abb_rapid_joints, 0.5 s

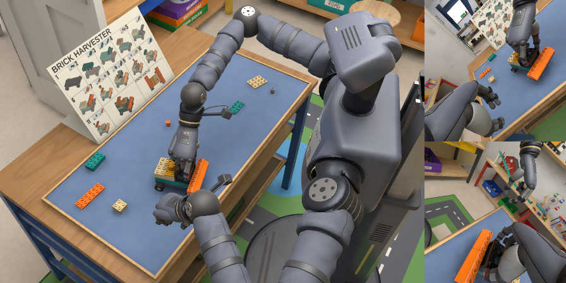R joints 96 25 -104 103 104 -42 -19, 452 48 841, 1 1 -100, 1 100 1, 39, tips 15 10 125, 15 82 125, 6 45 63, -10 42 56, -22 42 51. L joints 56 79 -52 136 70 -66 32, 423 247 881, 0 0 -100, -90 43 0, 23, tips 15 -28 125, 23 -66 125, 6 -66 125, -10 -41 66, -21 -40 59. Torso joints 566. Base. Camera 191 772 1859, 17 -63 -76, -97 -25 0
T_ROB_R: MoveAbsJ [96.2,25.5,-103.7,103.0,104.3,-41.7,-19.1], vmax, fine, tool0;
T_ROB_R: g_MoveTo 38.6;
T_ROB_R: Set_thumb [14.9,9.8,124.5];
T_ROB_R: Set_index [14.7,82.1,125.3];
T_ROB_R: Set_middle [6.1,44.7,62.7];
T_ROB_R: Set_ring [-9.9,42.0,56.2];
T_ROB_R: Set_little [-21.9,42.3,50.9];
T_ROB_L: MoveAbsJ [55.9,78.7,-51.9,135.8,70.1,-65.8,32.3], vmax, fine, tool0;
T_ROB_L: g_MoveTo 23.0;
T_ROB_L: Set_thumb [15.1,-27.7,124.5];
T_ROB_L: Set_index [23.4,-65.8,124.9];
T_ROB_L: Set_middle [6.2,-65.5,125.2];
T_ROB_L: Set_ring [-10.1,-40.6,66.0];
T_ROB_L: Set_little [-21.1,-39.5,59.4];
Set_torso [565.5];
Set_base [0.0,0.0,0.0];

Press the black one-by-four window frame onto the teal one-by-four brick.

T_ROB_R: MoveAbsJ [94.8,25.2,-104.3,102.5,103.4,-40.9,-19.6], vmax, fine, tool0;
T_ROB_R: g_MoveTo 23.7;
T_ROB_R: Set_thumb [17.2,36.8,120.4];
T_ROB_R: Set_index [17.4,55.6,120.5];
T_ROB_R: Set_middle [6.1,44.7,62.6];
T_ROB_R: Set_ring [-10.4,41.5,56.9];
T_ROB_R: Set_little [-21.5,42.3,50.7];
T_ROB_L: MoveAbsJ [55.9,78.5,-51.9,135.5,70.2,-65.9,32.2], vmax, fine, tool0;
T_ROB_L: g_MoveTo 23.1;
T_ROB_L: Set_thumb [15.3,-27.7,124.5];
T_ROB_L: Set_index [23.4,-65.8,125.0];
T_ROB_L: Set_middle [6.3,-65.2,125.1];
T_ROB_L: Set_ring [-10.2,-40.3,65.5];
T_ROB_L: Set_little [-21.5,-39.5,58.8];
